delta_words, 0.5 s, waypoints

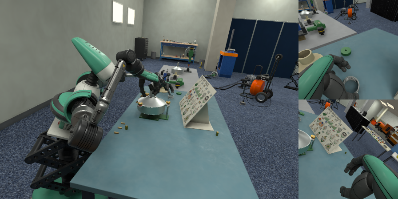R 25 282 786, 10 98 15, 90 -16 41, 36, tips 15 21 125, 23 72 126, 6 72 125, -10 40 66, -21 39 60. L 255 543 1581, 48 84 -25, -44 -1 -90, 64, tips 15 -7 125, 23 -86 125, 6 -87 125, -10 -40 66, -21 -39 60. Base. Camera 598, 3 37 93, 100 -8 0

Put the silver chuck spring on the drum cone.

R right 0 tipaway 0t500500500i500500500m500500500r500500500l500500500 L right 1 down 32t500499500i500501500m500501500r500500500l500500499 B500500500
